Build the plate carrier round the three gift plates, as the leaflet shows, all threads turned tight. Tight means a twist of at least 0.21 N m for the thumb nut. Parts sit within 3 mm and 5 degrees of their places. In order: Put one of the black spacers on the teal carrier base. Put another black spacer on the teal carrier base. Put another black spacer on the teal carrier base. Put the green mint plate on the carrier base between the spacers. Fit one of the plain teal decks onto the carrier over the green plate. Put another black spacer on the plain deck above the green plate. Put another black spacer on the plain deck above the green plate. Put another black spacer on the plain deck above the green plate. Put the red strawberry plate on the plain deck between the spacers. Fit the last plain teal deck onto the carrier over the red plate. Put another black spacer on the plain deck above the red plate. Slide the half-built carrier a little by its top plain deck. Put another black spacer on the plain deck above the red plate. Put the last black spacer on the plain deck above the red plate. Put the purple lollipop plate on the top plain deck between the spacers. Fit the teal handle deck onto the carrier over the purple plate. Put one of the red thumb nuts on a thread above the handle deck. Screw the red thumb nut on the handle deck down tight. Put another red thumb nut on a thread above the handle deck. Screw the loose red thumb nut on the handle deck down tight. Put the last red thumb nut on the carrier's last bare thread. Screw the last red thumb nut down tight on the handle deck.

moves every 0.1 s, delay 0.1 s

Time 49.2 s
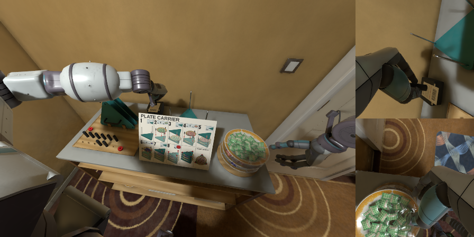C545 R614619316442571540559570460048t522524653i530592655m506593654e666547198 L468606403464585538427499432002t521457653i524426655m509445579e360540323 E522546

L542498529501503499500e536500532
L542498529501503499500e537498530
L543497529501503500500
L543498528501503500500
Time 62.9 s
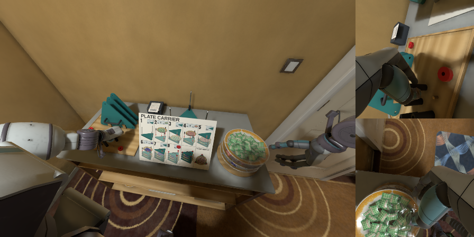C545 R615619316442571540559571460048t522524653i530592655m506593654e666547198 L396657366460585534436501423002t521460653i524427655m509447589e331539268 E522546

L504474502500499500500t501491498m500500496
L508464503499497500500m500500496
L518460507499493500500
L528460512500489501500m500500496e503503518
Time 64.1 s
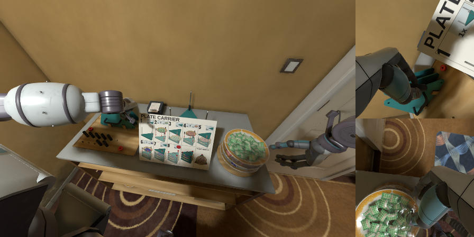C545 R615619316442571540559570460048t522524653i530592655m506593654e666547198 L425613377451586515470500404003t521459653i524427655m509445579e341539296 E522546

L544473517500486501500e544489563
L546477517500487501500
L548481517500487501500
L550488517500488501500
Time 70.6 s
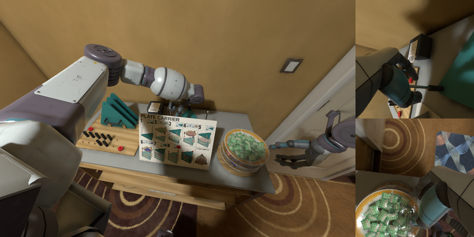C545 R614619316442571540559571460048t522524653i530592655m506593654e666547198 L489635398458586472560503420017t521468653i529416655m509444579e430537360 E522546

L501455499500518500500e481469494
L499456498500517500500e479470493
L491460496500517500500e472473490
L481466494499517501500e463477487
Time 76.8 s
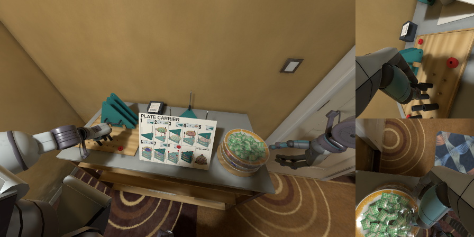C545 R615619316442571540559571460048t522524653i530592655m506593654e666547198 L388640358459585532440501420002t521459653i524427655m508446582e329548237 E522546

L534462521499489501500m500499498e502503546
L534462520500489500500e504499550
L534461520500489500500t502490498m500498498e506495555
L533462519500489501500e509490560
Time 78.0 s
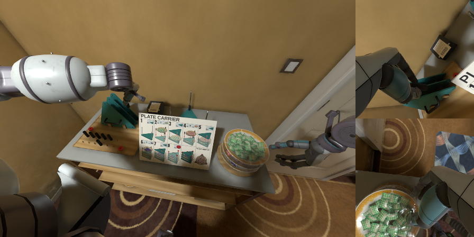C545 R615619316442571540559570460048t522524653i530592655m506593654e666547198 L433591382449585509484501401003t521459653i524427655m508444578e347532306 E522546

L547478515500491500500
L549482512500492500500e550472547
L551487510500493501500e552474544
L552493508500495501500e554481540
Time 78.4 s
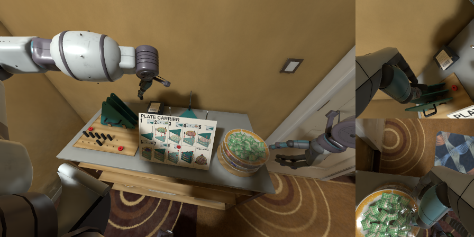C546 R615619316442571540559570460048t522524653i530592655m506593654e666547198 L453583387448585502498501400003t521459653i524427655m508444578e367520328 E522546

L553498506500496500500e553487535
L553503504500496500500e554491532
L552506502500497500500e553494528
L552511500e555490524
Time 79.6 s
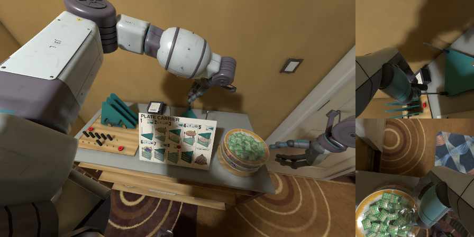C545 R615619316442571540559571460048t522524653i530592655m506593654e666547198 L521594389448585496508501400003t521459653i524427655m508444578e440508358 E522546

L550515498e551514501
L547513498501499500500e547513499
L542512498e542512497
L530509499
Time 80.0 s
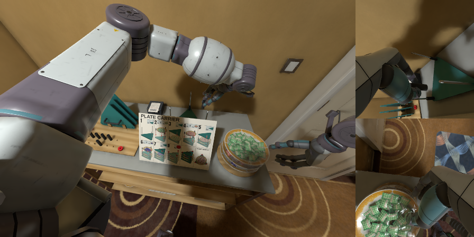C545 R614619316442571540559570460048t522524653i530592655m506593654e666547198 L542601388447585495510500400003t521459653i524427655m508444578e463514359 E522546

L517504499
L506502500
L502502500
L500501501500500499500
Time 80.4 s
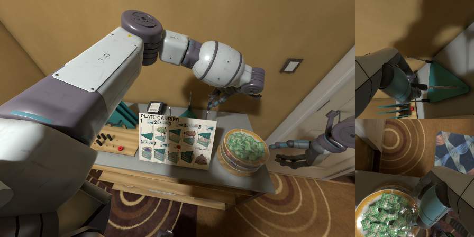C545 R615619316442571540559571460048t522524653i530592655m506593654e666547198 L549603388447585496510501400003t521459653i524427655m508444578e472517358 E522546

L500500500
hold
hold
L499503500502500500500
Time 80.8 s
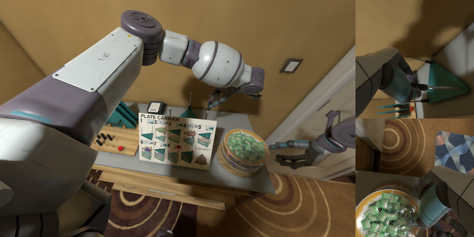C545 R614619316442571540559571460048t522524653i530592655m506593654e666547198 L549603387448585495510501400003t521459653i524427655m508444578e472517358 E522546

L499506500503500499500
L499508499
L499509499501500500500
L500510500
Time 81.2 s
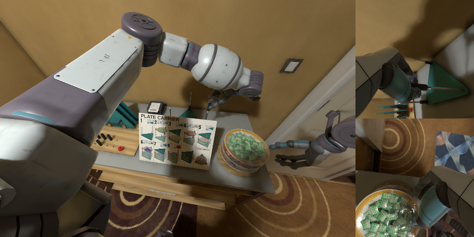C545 R615619316442571540559571460048t522524653i530592655m506593654e666547198 L549606387449586498510503401003t521459653i524427655m508444578e472518358 E522546

L501513500
L500522500e505510500
L500532500500499500500e507516501
L500534501500493500500e511523500
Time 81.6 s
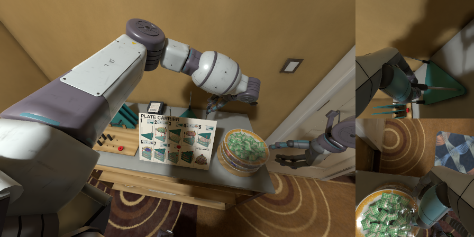C545 R615619316442571540559571460048t522524653i530592655m506593654e666547198 L549614388448586498510504401003t521459653i524427655m508444578e473522358 E522546

L500531502500487500500e514526499
L501527502501483500500e516525497
L499528501501482500500e516528496
L499528502500482500500t503490497e515528495
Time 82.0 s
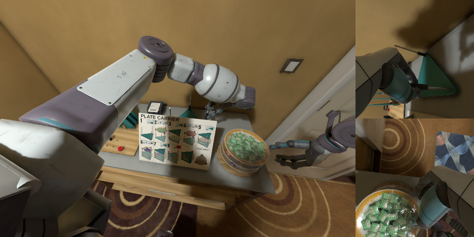C545 R614619316442571540559570460048t522524653i530592655m506593654e666547198 L549627387450586487530504405003t521459653i524427655m508444578e479532358 E522546

L499526503500481500500e515526494
L499529501500481500500
L499528501501482500500
L499526502501482500500
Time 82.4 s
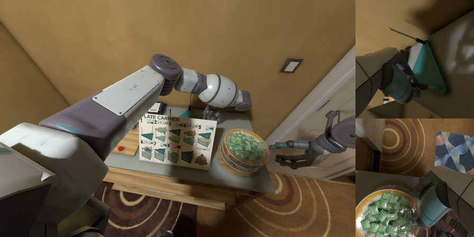C545 R614619316442571540559570460048t522524653i530592655m506593654e666547198 L549639388456586473556503417003t522459653i524427655m508444578e485545355 E522546

L499527501500482500500
L499524501500486500500
L500519501501490500500
L500515500501495500500e508509495
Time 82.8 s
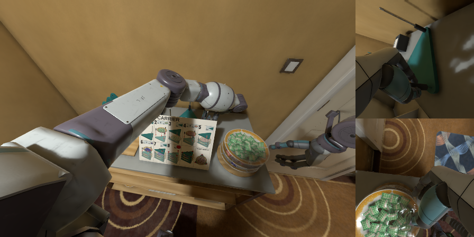C545 R614619316442571540559570460048t522524653i530592655m506593654e666547198 L549650388463586464574503433003t522459653i524427655m508444578e491557352 E522546

L500513499e505505497
hold
L500502500500500500500
hold
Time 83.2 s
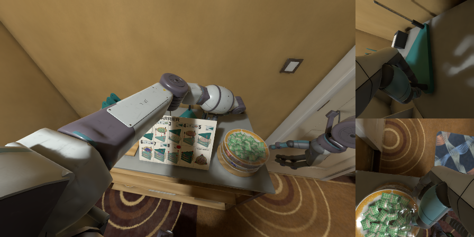C545 R614619316442571540559571460048t522524653i530592655m506593654e666547198 L549654388464586463576504435003t522458653i524426655m509444578e493560350 E522546

hold
Lt500504500i500497500
hold
Lt501503499
Lt500504500i499497500
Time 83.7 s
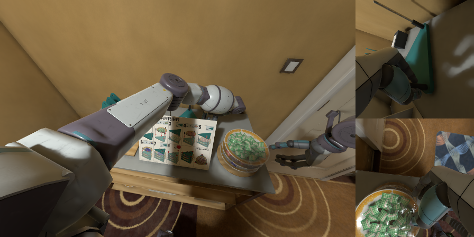C545 R614619316442571540559571460048t522524653i530592655m506593654e666547198 L549654388464586463576504435007t522462653i524424655m509444578e493560350 E522546

Lt499506500
Li501497500
Li501497500
hold
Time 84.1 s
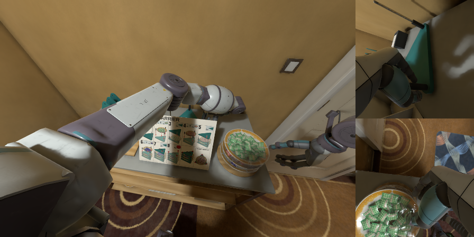C545 R614619316442571540559571460048t522524653i530592655m506593654e666547198 L549654388464586463576504435014t521467653i524421655m508444578e493560350 E522546

Li501497500
Li501497500
Li501497500
Li501497500
L500499500i501498500
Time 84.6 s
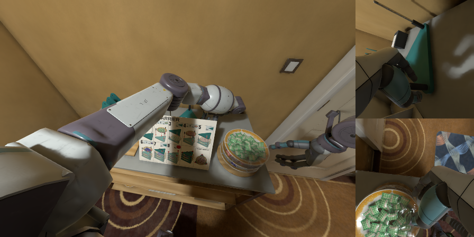C545 R614619316442571540559571460048t522524653i530592655m506593654e666547198 L549654388464586463576504435017t521468653i525416655m508444578e493560350 E522546

L501494500500503500500i502499500
L501486499500506500500
L501474499500510500500i502501499
L500465499500515500500
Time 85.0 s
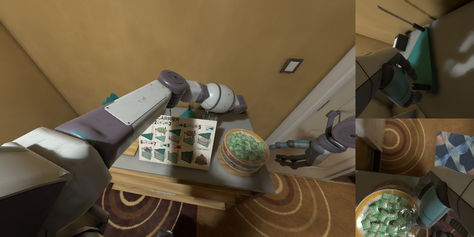C545 R614619316442571540559571460048t522524653i530592655m506593654e666547198 L549650388462586465572504431018t521468653i527415655m508444578e492558351 E522546

L500459499500517500500i502501499e484463510
L501458498499518500500i502500500e485462509
L501457498499518500500e485463507
L501458498499518500500e484465506
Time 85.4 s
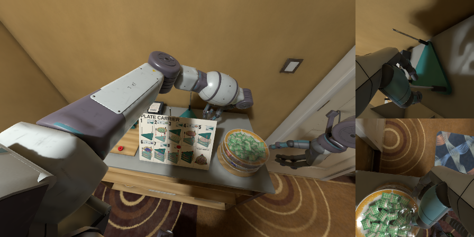C545 R615619316442571540559571460048t522524653i530592655m506593654e666547198 L549632388454586477551504414017t521468653i530416654m508444578e485543356 E522546

L501456499500517500500e483464505
L500458498500517500500e483466503
L500459498499517500500e484461501
L501460499499516500500e489453497
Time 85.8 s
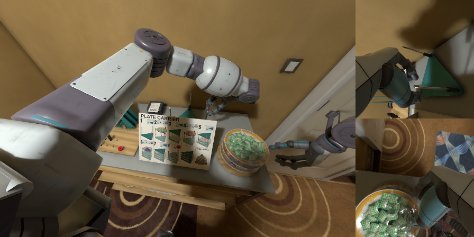C545 R614619316442571540559571460048t522524653i530592655m506593654e666547198 L549614388450586490526504404017t521468653i530416654m508444578e477528358 E522546

L500472498499512500500e493464496
L500481499500508500500
L500491500
hold
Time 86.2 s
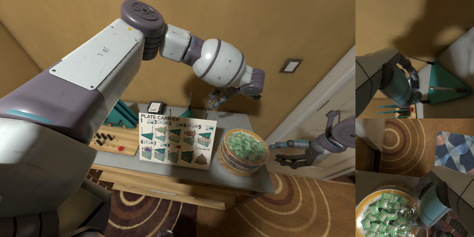C545 R615619316442571540559571460048t522524653i530592655m506593654e666547198 L549602388449586499510504401017t521468653i530416654m508444578e473513357 E522546

hold
hold
hold
Lt499505501i500493502m500502505
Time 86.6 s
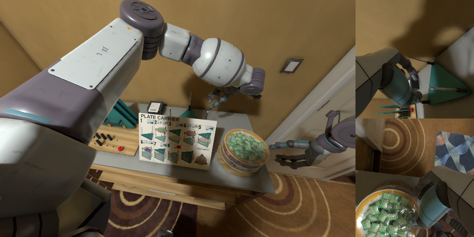C546 R615619316442571540559571460048t522524653i530592655m506593654e666547198 L549602387449586498510504401017t521468653i530416654m508444578e473512357 E522546

Lt499518503i500481503m499502529
Lt500529502i500464501m498474563
Lt501538498i500465498m498443566
Lt501528497i499478497m498434543
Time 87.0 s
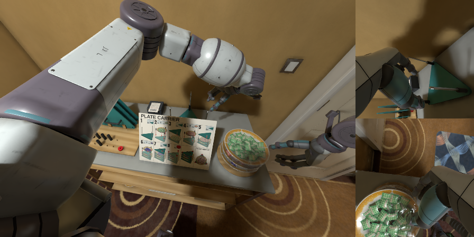C545 R615619316442571540559571460048t522524653i530592655m506593654e666547198 L549602388449586498510504401058t521490656i530387657m507436629e473512357 E522546

Lt501517496i500489497m499456513
Lm500481501
Lm500486499
Lm500490500
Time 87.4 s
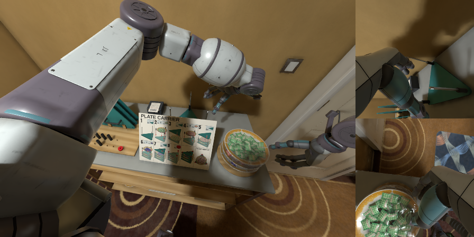C545 R615619316442571540559571460048t522524653i530592655m506593654e666547198 L549602388449586498510504401118t522513652i530370654m506378654e473512357 E522546

Lt499495501i500501500m500502500
L504498499499499499500t499491502i500504501m500510500
L508495497497497497500t500489502i500507501m500512500
L514492494495495493500t500489501i500509501m500510500
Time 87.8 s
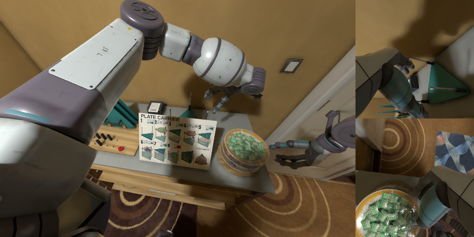C545 R615619316442571540559571460048t522524653i530592655m506593654e666547198 L550602387450586497511503401110t521507653i530373654m506379654e473512357 E522546

L519489491493492490500t500489500i500510500m500510500
L521489490491491489500t500491500i500510500m500511500
L521492489491490489500t500491500i500510500m500511500e501505501
L519496489491490488500t500490500i500510500m500511500e499507502
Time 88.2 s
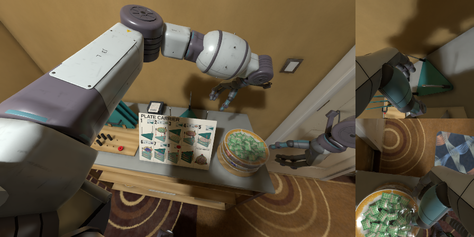C545 R615619316442571540559571460048t522524653i530592655m506593654e666547198 L559597383464591482522489403084t521494654i530387655m506392654e473514357 E522546

L518498488491490488500t500491500i500511500m500511500e495510503
L515501488491490488500t500492500i500511500m500506500e493512504
L513505487491490488500t500491500i500511500m500505500
L512508487491490488500t500502500i500500499m500501500
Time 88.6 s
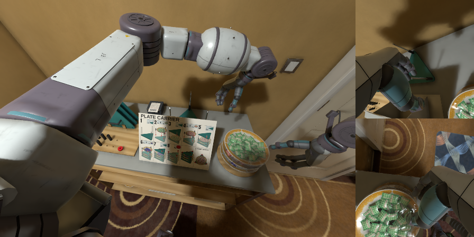C545 R614619316442571540559571460048t522524653i530592655m506593654e666547198 L567597376484593465533472410061t521483654i530400655m506404655e472518358 E522546

L510510487491490488500t500498500i500501500m500504500
L508515486491490488500t500500499i500503500m500502500
L506518486491490488500t500496499m500502500
L504521485491491488500t500499500i500501500
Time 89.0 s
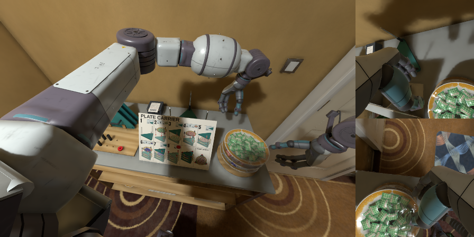C545 R614619316442571540559571460048t522524653i530592655m506593654e666547198 L572602369507588453539454420054t521481653i530404655m506407654e466526360 E522546

L502524485491491487500t500496500i500501500m500502500e476526503
L500527485491490488500t500500501m500501500e474527502
L499529485491490488500t500497500i500503500m500499500e474529501
L498525487493493491500t500497500i500503500m500501500
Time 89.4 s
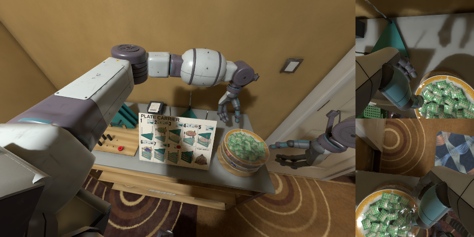C545 R615619316442571540559571460048t522524653i530592655m506593654e666547198 L575613363529578444540437433051t521479654i530406655m506409654e457538361 E522546

L498516493495495494500t500498500i500501500m500499500
L500507497497497496500
L500505498m500499500
hold
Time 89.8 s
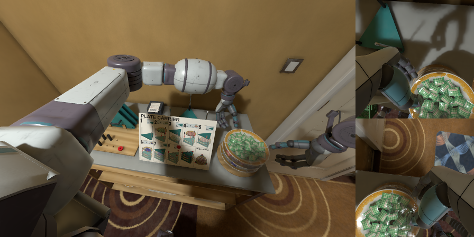C545 R615619316442571540559571460048t522524653i530592655m506593654e666547198 L574619360539571442538430440048t521476654i530408655m506408654e450546361 E522546

L500501499
hold
hold
R499507499 L499506501
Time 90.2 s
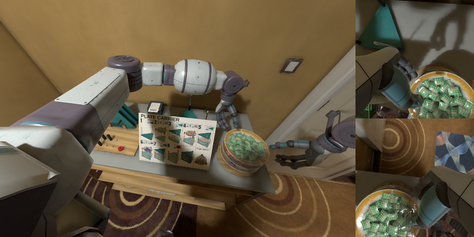C545 R614619316442571540559571460048t522524653i530592655m506593654e666547198 L574619359539571442538430440049t521477654i530408655m506408654e450546361 E522546

R499515499499501500500 L499513501
R499525499 L499524501
R499531500 L501530500
R495530504 L505528496
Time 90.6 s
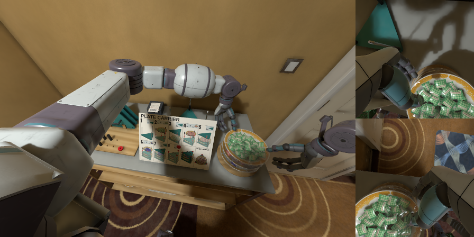C545 R614627316442571540558570459048t522524653i530592655m506593654e666549199 L574626360539571441538430440049t521477654i530408655m506408654e450549361 E522546

R492522509500500500500 L509519491e510507499
R490511511 L510509489
R491504509e500501513 L509503490
R494499505 L505501494
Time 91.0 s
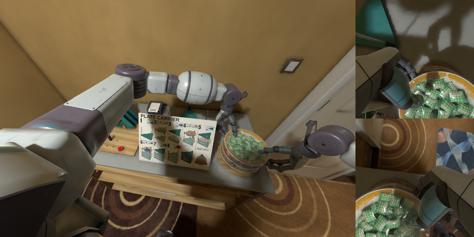C545 R610635319442571540558570459048t522524653i530592655m506593654e665553204 L578633356539571441538430440049t521477654i530408655m506408654e453553360 E522546

R498499502
R500500500
hold
Rt500501500i500498500m500499500 Lt500497500i500502500m500502500
Rt500505500i500495500m500495500 Lt500494500i500505500m500505500
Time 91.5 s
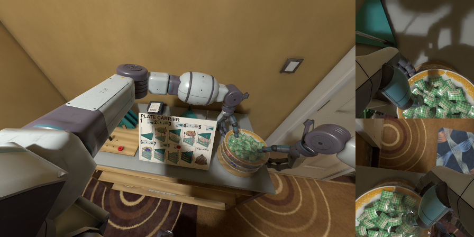C545 R609635320442571540558570459048t522524653i530592655m506593654e665553206 L579634355539571442538430440048t521477654i530408655m506408654e455554360 E522546

Ri500495500 Li500505500
Rt500504500i500495500m500495500 Lt500495500i500505500m500505500
Rt500503500i500495500m500495500 Lt500495500i500505500m500505500
Rt500503500i500495500m500495500 Lt500495500i500505500m500505500
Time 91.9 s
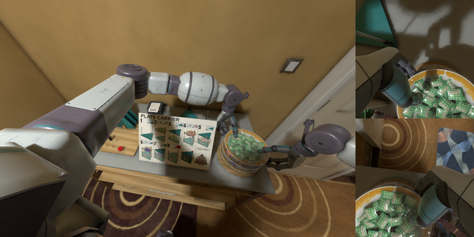C545 R609635320442571540558570459038t522528653i530586655m506587654e665553206 L579634355539571442538430440036t521470654i530414655m506414654e455554360 E522546

Rt500504500i500500499m500495500 Lt500495500i500505500m500505500
Rt500504500i500501499m500495500 Lt500495500i500500499m500505500
Rt500504500i500501500m500495500 Lt500495500m500502500
Rt499504500i500501500m500501500 Lt500499500i500502500
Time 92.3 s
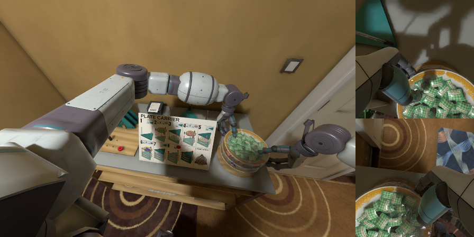C545 R609635320442571540558570459031t522533653i530586654m506582655e665553206 L578634355539571442538430440027t522465654i530416654m506418655e455554360 E522546

Rt499504500 Lt500495499i500506500m500502499
Rt500504500m500501499 Lt501490497i500510498m500505498
Rt500504500 Lt501487496i500511497m500506498
Rt500504500i500501500 Lm500506498
Rt500501500i500499500 Lt501489497i499511498m500506498
Rt501505498i500495499m500497499
Rt501510497i500492499m500495499
Rt501512496i500492498m500494498 Li500510497
R500499500t501510497 L501499499
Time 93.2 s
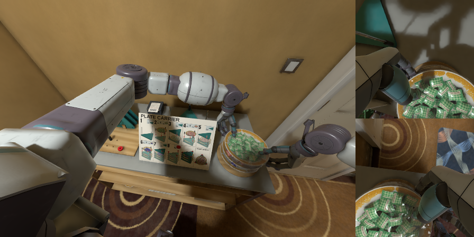C545 R609635320442571540558570459023t522541652i530586654m506583654e665553206 L578634355539571441538429440020t521460653i529419655m506420654e455554360 E522546

R500496501i500492498m500494498 L500495499
R500490502 L500490501
R499482508500499500500 L500482506501499500500
R499477516500498500500 L498476513
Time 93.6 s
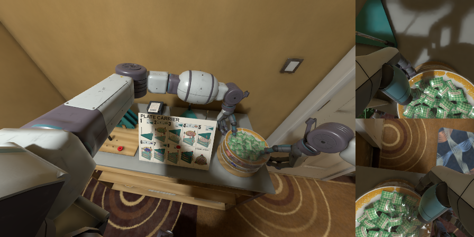C545 R610632320442571540558571459022t521542652i530586654m506583654e665552205 L578631356539571442538429440020t521460653i530419655m506420655e454553360 E522546

R499473528500497500500 L496472523500497501500
R499470538499496499500 L495471532500496501500e498483501
R499468544499495499500 L495469537500496500500e497481501
R499467546500495500500 L494468538500495500500e498482501
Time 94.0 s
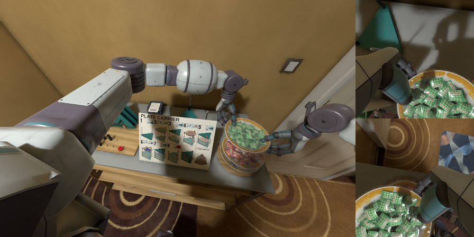C545 R610620333440571537560571462021t521542652i530585654m506583655e665551215 L577619367542571444541430442020t521460652i530419655m506420655e453548361 E522546

R496469546500495500500 L491469538500495500500e496485502
R493470546500494499500 L487469536501494500500e493485501
R486472546500493499500 L479472535501493501500e487486501
R479474546500493499500 L472474534501492500500e480487500
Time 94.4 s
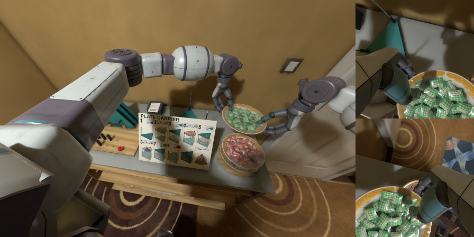C545 R608607353437571532563571468021t521542652i530585654m506583655e661549233 L572606383547571447546430446020t521460652i530419655m506420655e450541362 E522546

R472481543499492499500 L464482530500491500500e473491500
R466484542500491500500 L458484527500491500500e467491499
R462489539500490500500 L454489523501491501500e462494497
R459493535500490499500 L451493519501490501500e459496495
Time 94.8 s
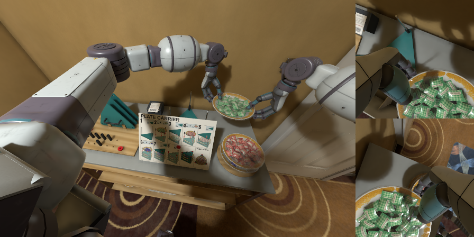C546 R596599371433570523566571476021t521542652i530585654m506583655e654546254 L556598396553571454553429453020t521460652i530419655m506420655e438536361 E522546

R457495532501491499500 L450496515500490500500e457497493
R455497530501491499500 L448497513500491500500e457498491
R454500528500491499500 L448500511500491501500e458499489
R454500528500491499500 L448501511500490501500e459499488
